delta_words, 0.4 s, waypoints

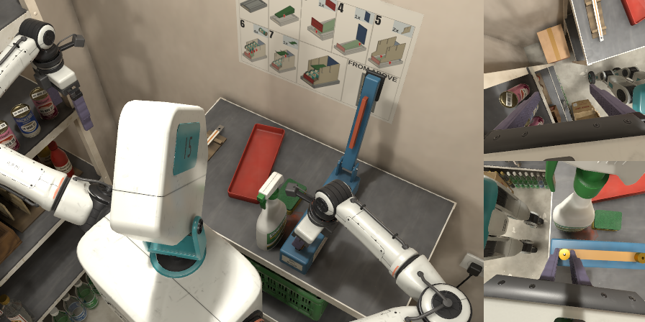R 108 1146 622, -20 97 15, 62 0 78, 26. L -489 980 924, 0 100 0, 74 0 -67, 128. Camera 1253, -3 79 61, 100 4 0

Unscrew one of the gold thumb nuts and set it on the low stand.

R away 2 ccw 54 close 10 L right 0 tipaway 0
